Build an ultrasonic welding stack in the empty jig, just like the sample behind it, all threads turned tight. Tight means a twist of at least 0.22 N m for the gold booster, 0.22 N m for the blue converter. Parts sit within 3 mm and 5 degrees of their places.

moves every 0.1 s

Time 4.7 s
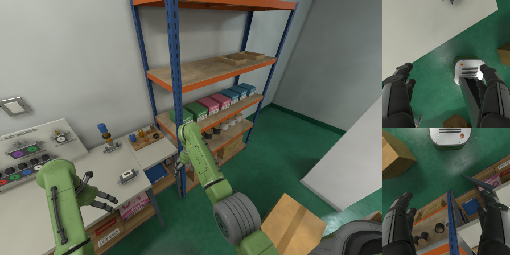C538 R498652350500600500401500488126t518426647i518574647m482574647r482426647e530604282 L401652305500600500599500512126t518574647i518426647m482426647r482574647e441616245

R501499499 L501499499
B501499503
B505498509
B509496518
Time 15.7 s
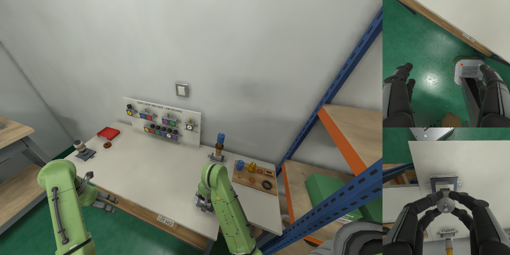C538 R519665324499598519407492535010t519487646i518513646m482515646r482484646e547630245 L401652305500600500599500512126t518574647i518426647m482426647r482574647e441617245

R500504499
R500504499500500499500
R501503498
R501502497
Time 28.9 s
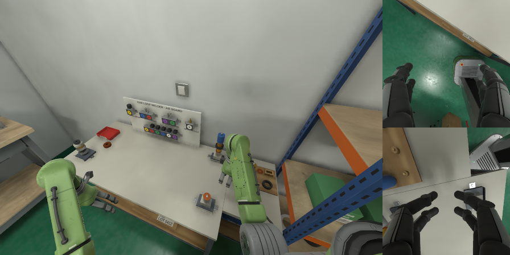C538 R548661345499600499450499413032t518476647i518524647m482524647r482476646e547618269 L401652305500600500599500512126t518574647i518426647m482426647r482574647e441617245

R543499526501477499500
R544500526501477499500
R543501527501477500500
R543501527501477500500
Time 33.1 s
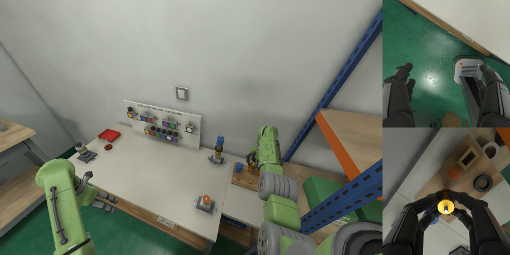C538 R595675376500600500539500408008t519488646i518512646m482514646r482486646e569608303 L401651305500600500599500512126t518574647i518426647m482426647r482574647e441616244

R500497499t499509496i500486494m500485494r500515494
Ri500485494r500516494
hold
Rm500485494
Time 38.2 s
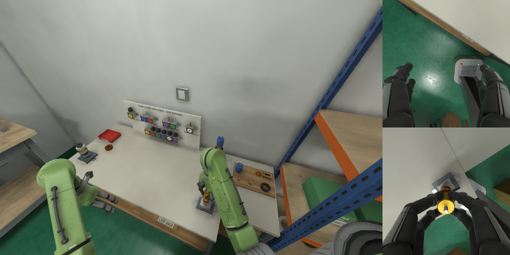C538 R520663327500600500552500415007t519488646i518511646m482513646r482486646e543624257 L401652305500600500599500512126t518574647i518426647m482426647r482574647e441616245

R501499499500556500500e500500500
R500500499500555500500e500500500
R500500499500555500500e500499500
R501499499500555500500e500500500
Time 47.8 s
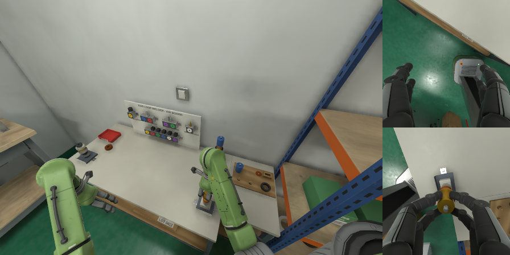C538 R520662327500600500551500586013t519486645i518514646m482514646r482485646e543626258 L401651305500600500599500512126t518574647i518426647m482426647r482574647e441616245

Rt500495500i500506500m500506500r500494500
Rt499493501i500507501m500508501r500493501
Ri500508501m500508501
Rt499498500i500504500m500503500r500498500
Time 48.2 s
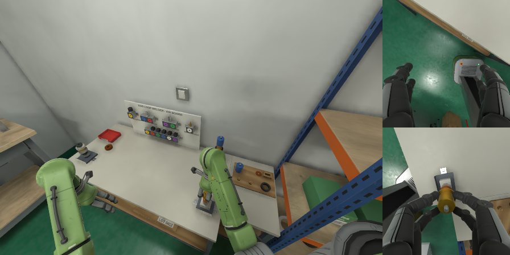C538 R520662327500600500551500586027t519479646i518521646m482521647r482479647e543626258 L401651305500600500599500512126t518574647i518426647m482426647r482574647e441616245

R500499499500495500500t500500501i500501500
R500499499500475500500m500499500
R500500499500455500500
R501500499500447501500e502488495 Le500501500
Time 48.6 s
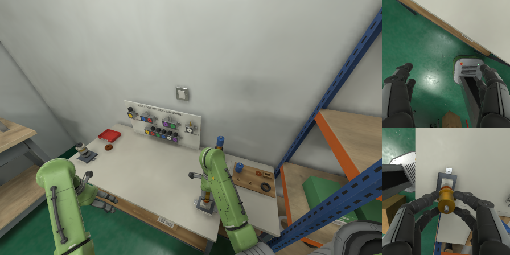C538 R519663327500600500507500600026t519479647i518521646m482521646r482479646e543624258 L401651305500600500599500512126t518574647i518426647m482426647r482574647e441616245

R501499499500446501500
R501499499501445500500e501495498
R500500499501445500500
R500499499500445500500e500500501
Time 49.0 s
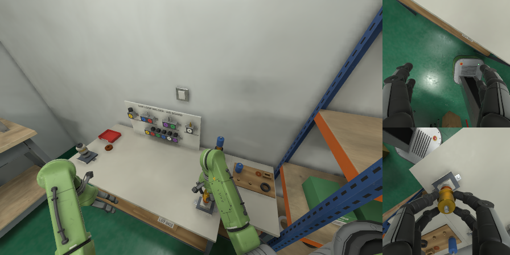C538 R519663327500600500431500572026t519479647i518521646m482521647r482479646e544621256 L401652305500600500599500512126t518574647i518426647m482426647r482574647e441617245

R500499499500446500500
R501499499500446500500e500500501
R501499499500446500500e500500502
R500499499500445500500e500500502
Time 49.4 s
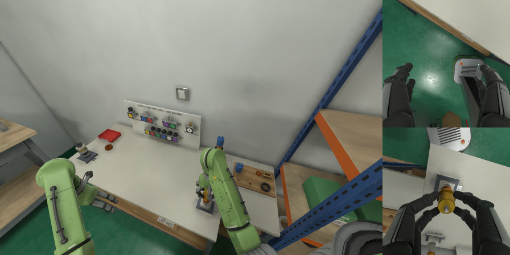C538 R520662327500600500400500498026t519479647i518521646m482521647r482479646e544621256 L401651305500600500599500512126t518574647i518426647m482426647r482574647e441616245

R500500499500445500500e500500501
R501500499500445500500e500501501
R501499499500445500500e500500501
R500499499500445500500e500499501
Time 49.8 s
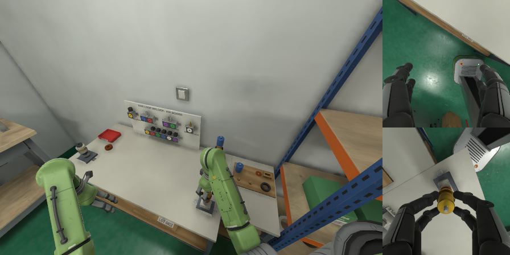C538 R519662327500600500434499424026t519479647i518521646m482521647r482479646e544621257 L401651305500600500599500512126t518574647i518426647m482426647r482574647e441616245

R500499499500446500500e500499501
R501500500500446500500e500500501
R501500500501445500500e500501500
R501499499501445500500e500500500
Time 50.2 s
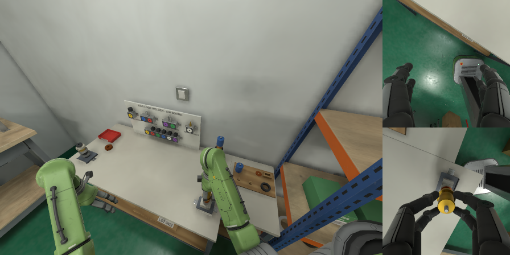C538 R520662327500600500511500401026t519479647i518521646m482521647r482479646e543621257 L401651305500600500599500512126t518574647i518426647m482426647r482574647e441616245

R501499498500445500500e500500500
R500499499500445500500e500500501
R500500499500446500500e500500501
R500500499500446500500e500500500
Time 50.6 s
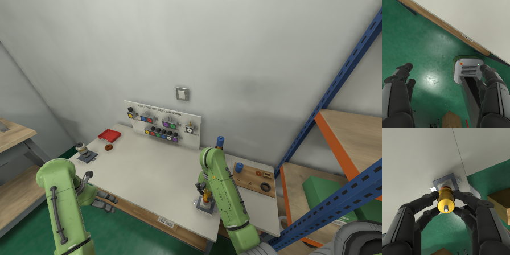C538 R519662327500600500581499441026t519479647i518521646m482521647r482479646e543621257 L401651305500600500599500512126t518574647i518426647m482426647r482574647e441616245

R501499499500445500500t500504499i500497500m500497500r500503500e500500500
R501499499500445500500t500506499i500496500m500495500r500505500e500501500
R501499499500451500500t500506500i500496500
R500500499500471501500t500505500i500496500m500495500r500505500e500499500
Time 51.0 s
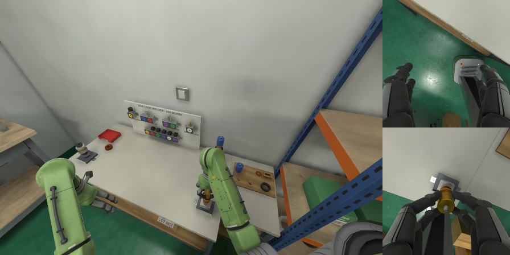C538 R520662327501600500599499512017t519485647i518518646m482517647r482483647e543620257 L401651305500600500599500512126t518574647i518426647m482426647r482574647e441616245

R500500499500490501500t500504500i500496500m500495500r500505500
Rt500499500i500496500m500495500r500505500
Ri500496500m500500499r500499500
R501500499500506500500i500495500m500501499
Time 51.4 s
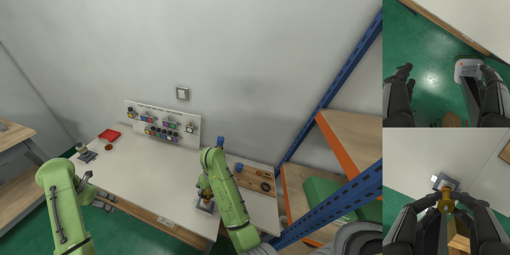C538 R519662327500600500599500514014t519485647i518514647m482515647r482484647e543620257 L401651305500600500599500512126t518574647i518426647m482426647r482574647e441616245

R501500499500525500500t500505499i500496499m500494498r500507498
R501500499500545500500t500510497i500492497m500487496r500514495
R500499499500554500500t500511496i500490495m500485495r500515494
R500499499500555500500i500487494m500485494r500515494e499503501
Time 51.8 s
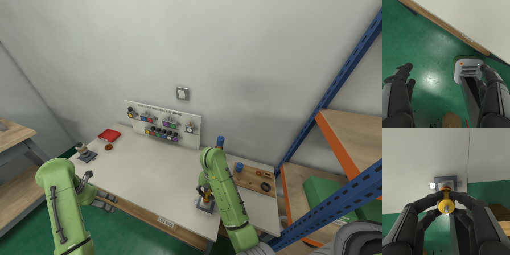C538 R520662327500600500587500450008t519488646i518512646m482513646r482487646e543623257 L401651305500600500599500512126t518574647i518426647m482426647r482574647e441616245

R500499499500554500500t499509496i500485493m500484493r500516493e500498500
R501499499500554500500t499510496m500483493r500517493e500498500
R501499499500555499500e500500501
R500499499500555499500e500500501
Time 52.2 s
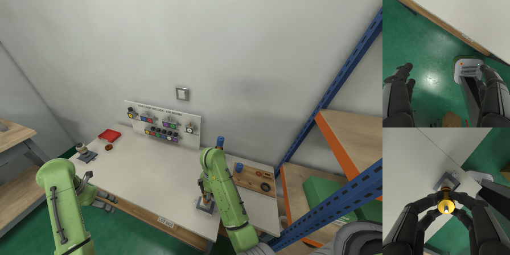C538 R520663327500600500522500403007t519489646i518512646m482513646r482487646e543623257 L401651305500600500599500512126t518574647i518426647m482426647r482574647e441616245

R500499499500555500500r500516493e500499500
R501499499500555500500e500499500
R501499499500555500500e500500500
R500499499500555500500e500500500
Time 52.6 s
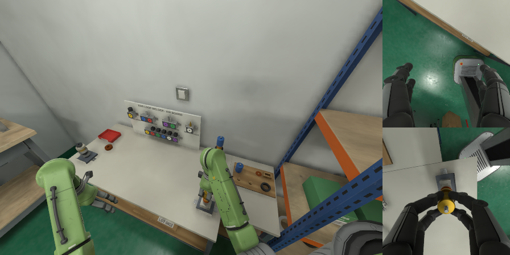C538 R520663327500600500443500418007t519489646i518512646m482513646r482487646e543623257 L401651305500600500599500512126t518574647i518426647m482426647r482574647e441616245

R500499499500555500500e500499500
R500499499500555500500
R501499499500555500500e500501500
R501499499500555500500e500499500
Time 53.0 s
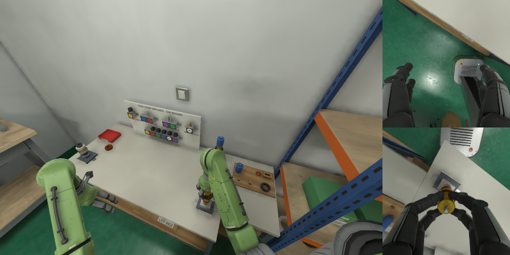C538 R520663327500600500401500487007t519489646i518512646m482513646r482487646e543625257 L401652305500600500599500512126t518574647i518426647m482426647r482574647e441617245

R500499499500555500500e500499500
R500499499500555500500e500499500
R501499499500554500500e500499500
R501499499500554500500e500500500
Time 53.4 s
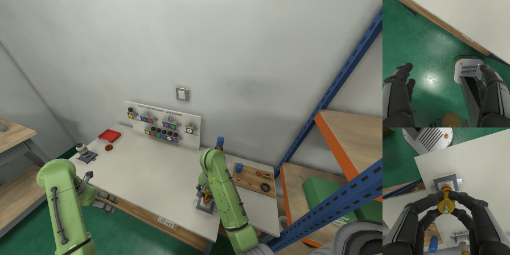C538 R520663327500600500423500564007t519489646i518512646m482513646r482487646e543624257 L401652305500600500599500512126t518574647i518426647m482426647r482574647e441617245

R500500499500555500500e500500501
R500500499500555501500e500500500
R501499499500555501500e500501500
R501499499500555500500t500506497i500490495m500488495r500512495
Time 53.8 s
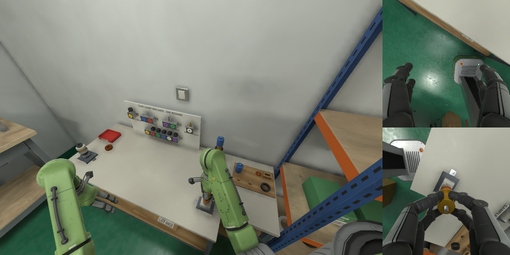C538 R520663327500600500496500600007t519489646i518512646m482513646r482487646e543624257 L401652305500600500599500512126t518574647i518426647m482426647r482574647e441616245

R501500499500555500500t500502499i500497499m500496499r500503499
R500500499500549500500t500499500i500501500m500501500r500499500
R500499499500529500500t500499500i500501500m500501500r500499500
R501500499500510500500t500498500i500502500m500502500r500498500
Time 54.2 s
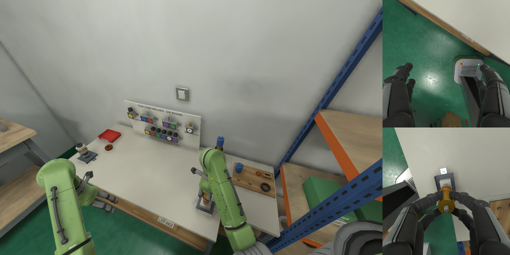C538 R519663327500600500551500586011t519487646i518514646m482515646r482486646e543628259 L401652305500600500599500512126t518574647i518426647m482426647r482574647e441616245

R501500499t500498500i500502500m500502500r500498500
Rt499493500i500507500m500506500r500493500
Rt499492500i500508500m500508500r500492500
Ri500509500
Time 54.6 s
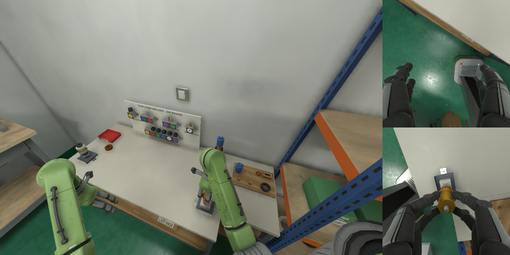C538 R520663327500600500551500586024t519480646i518520646m482521646r482479646e543628259 L401652305500600500599500512126t518574647i518426647m482426647r482574647e441616245

Rt500498500i500503500m500502500r500498500
R501499499500491500500
R501499499500470500500
R500499499500453500500r500501500
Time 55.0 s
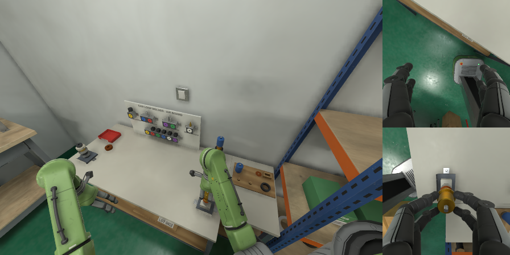C538 R520663327500600500523500597027t519479646i518522646m482521646r482478646e543627258 L401652305500600500599500512126t518574647i518426647m482426647r482574647e441616245

R500500499500446500500
R501500499500445500500
R501499499500445501500
R500499499500446501500
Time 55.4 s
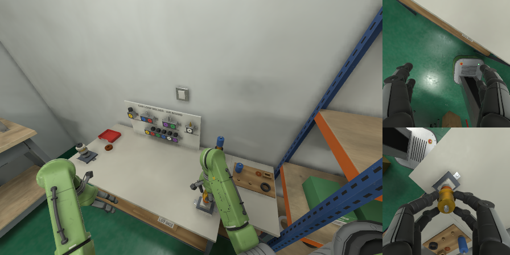C538 R520663327500600500444500583027t519479646i518522646m482521646r482479646e543623257 L401652305500600500599500512126t518574647i518426647m482426647r482574647e441616245

R500500499500446500500
R501499499501445500500e500497499
R501499499500445500500e500501500
R500500499500446500500
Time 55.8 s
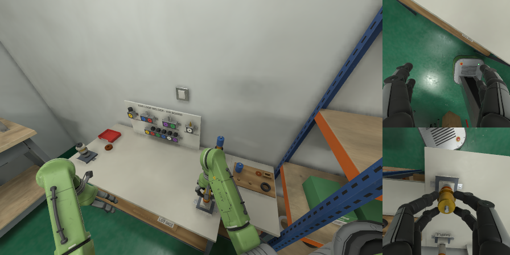C538 R520663327500600500401500514027t519479646i518522646m482521646r482479646e544621257 L401651305500600500599500512126t518574647i518426647m482426647r482574647e441616245

R500500499500446500500e500499501
R501499499500445500500e500502501
R501499499500445500500e500501501
R500499499500446500500e500499501
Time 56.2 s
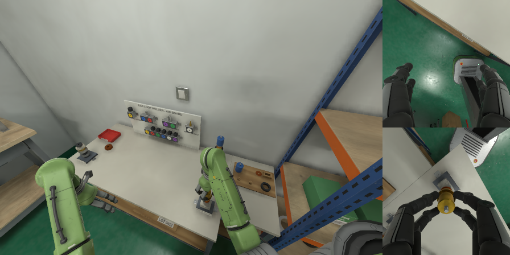C538 R520662327500600500423500437027t519479646i518522646m482521646r482479646e544620257 L401651305500600500599500512126t518574647i518426647m482426647r482574647e441616245

R500499499500446500500e500499500
R501499499500445500500e500500501
R501500499500445500500e500500501
R501500499500445500500e500500500
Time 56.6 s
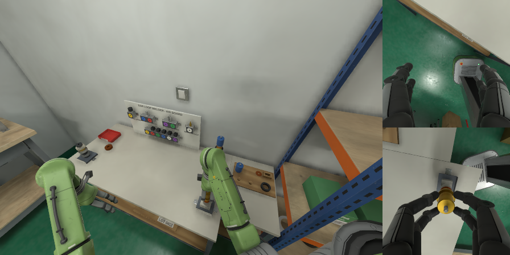C538 R520662327500600499494499400027t519479646i518522646m482521646r482479646e544620257 L401651305500600500599500512126t518574647i518426647m482426647r482574647e441616245

R500499499500445500500e500500500
R500499499500445500500e500501501
R501499499500445501500e500500500
R501499499500445501500e500499500
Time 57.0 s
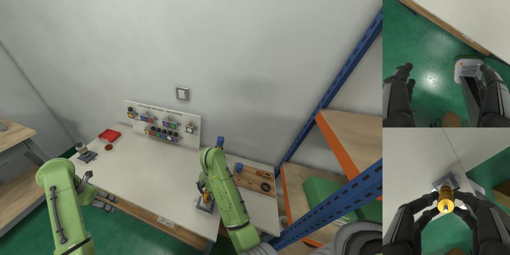C538 R520662327500600499570500429027t519479646i518522646m482521646r482479646e544620257 L401651305500600500599500512126t518574647i518426647m482426647r482574647e441616245

R501500499501446500500e500500500
R500500499501446500500t500504500i500497500m500496500r500504500e500501500
R500500499500445500500e500500501
R500499499500454500500t500504500i500497500m500496500r500504500e500500501
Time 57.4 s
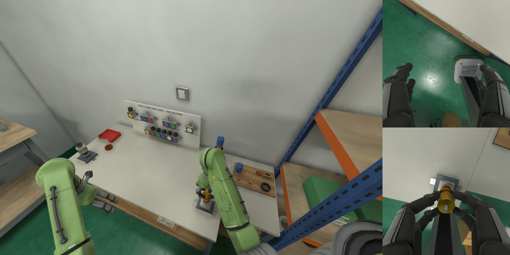C538 R519662327500600500600500502021t519483646i518519646m482518646r482482646e543620257 L401651305500600500599500512126t518574647i518426647m482426647r482574647e441616245

R501499499500475500500t500504500i500497500m500496500r500505500
Rt500504500i500497500m500496500
Rt500504500i500497500m500496500r500504500
Rt500499500i500497501m500496500r500505500
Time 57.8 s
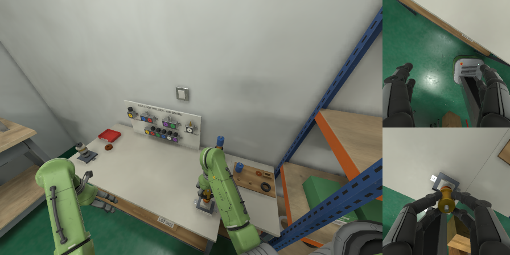C538 R520662327500600500599500515015t519486647i518517646m482515647r482485647e544620257 L401651305500600500599500512126t518574647i518426647m482426647r482574647e441616245

R500500499500509500500i500496501m500501500r500505500
R500500499500530500500t500501500i500499500m500499500r500501500
R501500499500547500500t500507498i500494497m500492497r500507497
R501500499500554500500t500511496i500489494m500486494r500512494e500506502
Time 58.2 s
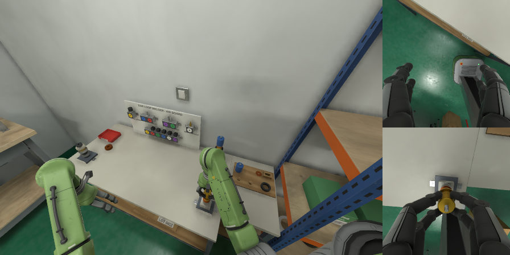C538 R520662327500600500594500466013t519486646i518515646m482514646r482488646e543622257 L401651305500600500599500512126t518574647i518426647m482426647r482574647e441616245

R501500499500555500500t500512495i500485493m500483493r500516492
R501499499500555500500e500501501
R500499499500554500500m500486494e500497499
R500499499500554500500e500498500
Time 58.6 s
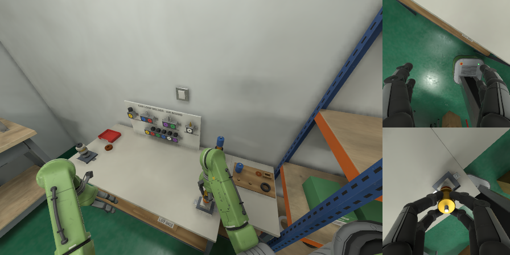C538 R519663327500600499538500408011t519488646i518514645m482512646r482489646e543624257 L401652305500600500599500512126t518574647i518426647m482426647r482574647e441616245

R501499499500555500500e500500500
R501499499500555500500r500514494e500500500
R500499499500555500500e500500500
R500499499500555500500e500500500
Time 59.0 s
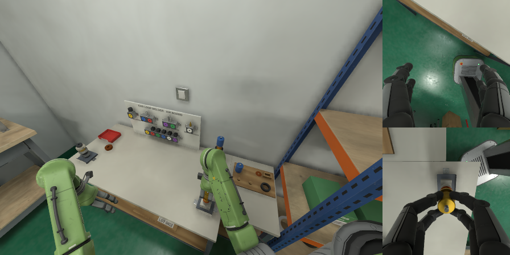C538 R519663327499600500457500410011t519488646i518514645m482512646r482489646e543624257 L401652305500600500599500512126t518574647i518426647m482426647r482574647e441616245

R501499499500555500500e500500500
R501499499500555500500e500499500
R500499499500555500500e500499500
R500499499500555500500e500499500
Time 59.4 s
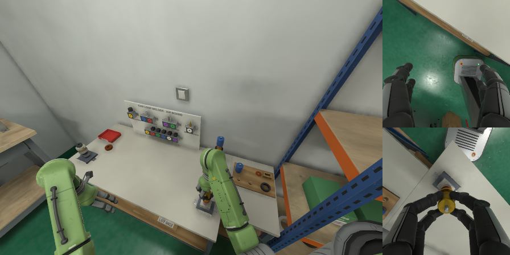C538 R519663327500600500404500471011t519488646i518514645m482512646r482489646e543624257 L401652305500600500599500512126t518574647i518426647m482426647r482574647e441616245

R501499499500555500500
R501499498500555500500e500501501
R500499499500555500500e500498500
R500499499500555500500e500499500
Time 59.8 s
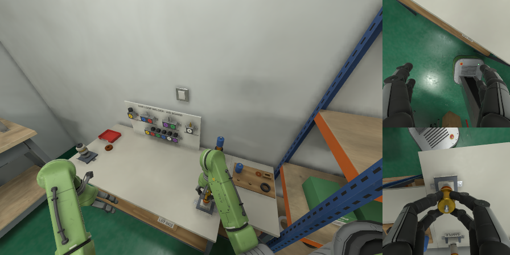C538 R519664327500600500414500551010t519488646i518514645m482512646r482489646e543625257 L401652305500600500599500512126t518574647i518426647m482426647r482574647e441617245

R501499499500554500500e500501501
R500499499500554500500e500500500
R500499499500555500500e500500500
R500499499500555500500e500501500
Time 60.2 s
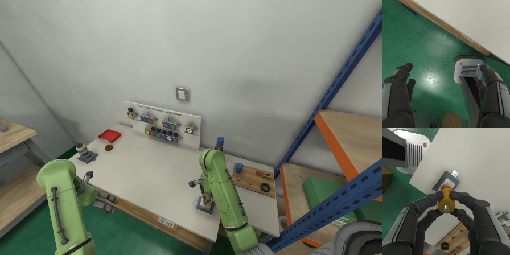C538 R520664327501600500479500598010t519488646i518514645m482512646r482489646e543625257 L401652305500600500599500512126t518574647i518426647m482426647r482574647e441617245

R500500499500555500500t499506498i500492497m500491497r500509497
R501500499501555500500t500501500i500499500m500498500r500502500
R501499499501546500500t500499500i500501500m500501500r500499500
R500500499500525500500t500499500i500501500m500501500r500499500
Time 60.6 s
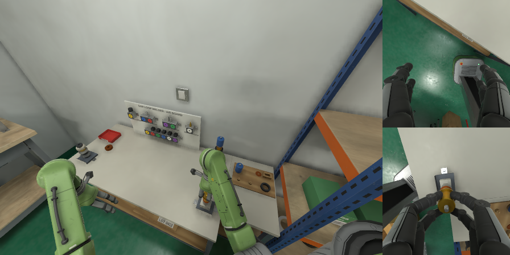C538 R520664327501600500549499587014t519486646i518515646m482514646r482487646e543628258 L401652305500600500599500512126t518574647i518426647m482426647r482574647e441617245

Rt500498499i500502499m500502499r500498499
Rt500498500i500503500m500502500r500498500
Rt500494500i500506500m500506500r500493500
Rt499493501i500507501m500507501r500491501
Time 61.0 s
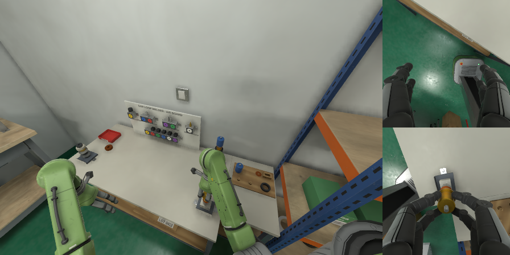C538 R519664327501600500551500586021t519482646i518519646m482517646r482484646e543628259 L401652305500600500599500512126t518574647i518426647m482426647r482574647e441617245

Ri500505501m500505501r500491501
Rt499498500i500501501r500496500
R501499499500490500500r500499500
R501499499500468500500i500498500r500501500
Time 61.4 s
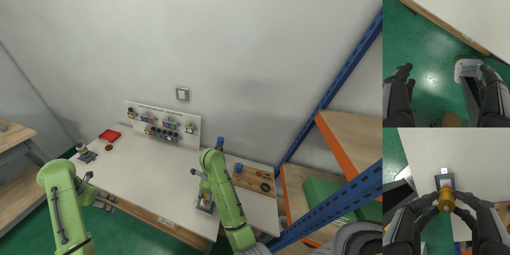C538 R520664327501600500539500592027t518479646i518522647m482521647r482478646e543628258 L401652305500600500599500512126t518574647i518426647m482426647r482574647e441617245

R501499499500452501500
R501500499500446501500
R500500499500445500500
R500499499500446500500
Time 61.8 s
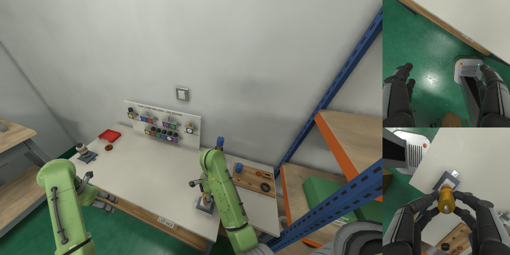C538 R519664327500600500460500592027t518479646i518521646m482521647r482479647e543625257 L401652305500600500599500512126t518574647i518426647m482426647r482574647e441617245

R500499499500446500500
R501500499500446500500
R501499499500446500500e500498499
R501499499500446500500
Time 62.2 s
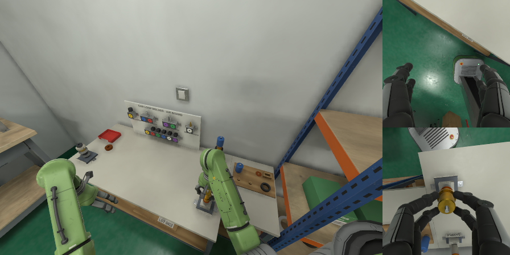C538 R520663327500600500406500533026t518479646i518521646m482521647r482479647e544621257 L401652305500600500599500512126t518574647i518426647m482426647r482574647e441616245

R500499499500446500500e500499500
R500500499500446500500e500501501
R500500499500445500500e500501501
R501499499500445500500e500500501
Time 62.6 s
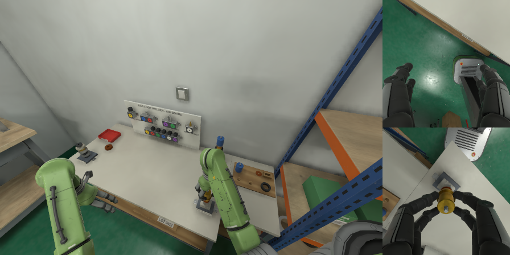C538 R519663327500600500412500453026t518479646i518521646m482521647r482479647e544620256 L401651305500600500599500512126t518574647i518426647m482426647r482574647e441616245

R501499499500446500500e500500501
R500499499500446500500e500499501
R500499499500446500500e500500501
R501500499500446500500e500500501
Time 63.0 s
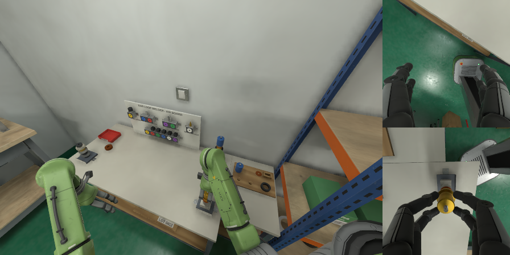C538 R519663327500600500474500403026t518479646i518521646m482521647r482479647e544620257 L401651305500600500599500512126t518574647i518426647m482426647r482574647e441616245

R501500499500445500500e500500501
R500499499500445500500e500500501
R500499499500446501500e500500500
R501499499500446501500e500500500
